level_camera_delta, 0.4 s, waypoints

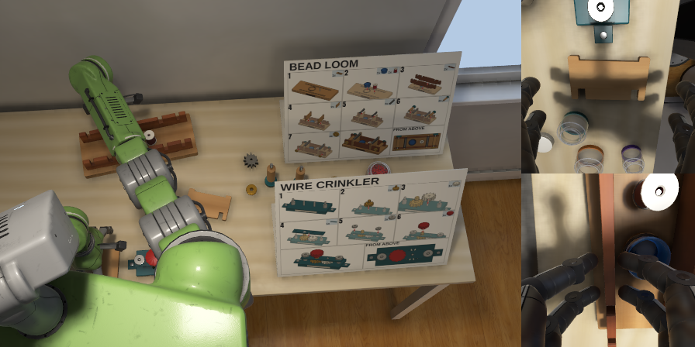R -375 1413 696, 2 100 -1, 22 -1 -97, 17, tips 19 -16 146, 18 17 146, -18 18 146, -18 -16 146. L -382 1389 335, 0 100 0, 1 0 -100, 126, tips 18 73 146, 18 -73 147, -18 -73 147, -18 73 147. Base. Camera 1469, 0 93 37, 100 0 0

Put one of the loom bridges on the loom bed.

R500483500500500500503t500499500i500501500m500501501r500498500 L499515500t500501500i500500500m500500500r500501500 B500500500
